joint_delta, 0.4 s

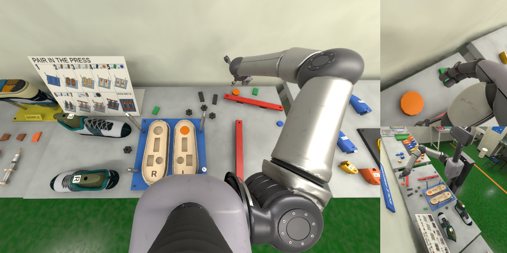R joints 115 27 28 81 -99 -55 133, 612 -269 909, 21 7 -98, 31 -95 -1, 64, tips 13 1 104, 20 77 105, 5 78 105, -8 34 55. Torso joints 793. Base. Head 0 66. Camera 111 -2 1443, 41 0 -91, 0 -100 0

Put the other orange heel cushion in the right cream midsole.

R424487489424497528540499t500500500i500500500r500500500 B500500500 E500500
